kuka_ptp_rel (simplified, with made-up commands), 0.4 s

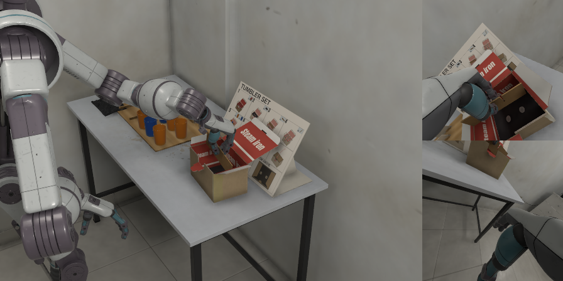R joints 2 53 -75 129 -31 -87 111, 172 -187 687, 0 1 -100, 91 -42 0, 119, tips 21 -14 152, 30 130 154, 6 130 155. L joints 52 6 -66 93 3 -99 60, 631 -151 881, -2 19 -98, -100 -3 1, 0, tips 22 -48 153, 34 -67 154, 9 -66 155. Torso joints 555. Base. Camera -42 -1665 1926, 33 79 -52, 92 -40 -1

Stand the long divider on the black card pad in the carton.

L: PTP_REL {A1 -1.13, A2 2.09, A3 2.67, A4 4.06, A5 1.66, A6 2.36, A7 0.68}
